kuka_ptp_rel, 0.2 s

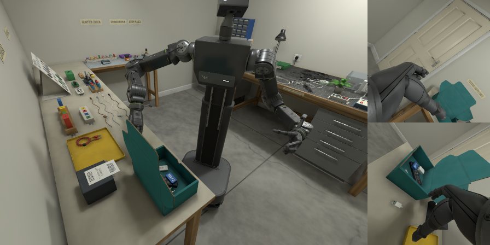R joints 33 65 -47 115 49 -48 -2, 511 -265 126, 26 -19 -95, 71 70 6, 81, tips 12 -10 103, 20 88 105, 5 89 105, -8 34 56, -18 33 50. L joints -36 19 38 114 128 -52 5, 345 344 193, 42 -90 11, -91 -42 3, 81, tips 13 10 103, 18 -89 104, 3 -89 105, -11 -90 102, -24 -88 86. Torso joints 764. Base. Camera 1003 146 627, -78 -28 -57, -37 93 4

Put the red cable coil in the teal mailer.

R: PTP_REL {A1 -2.46, A2 4.88, A3 1.38, A4 -2.93, A5 1.95, A6 4.68, A7 0.56}
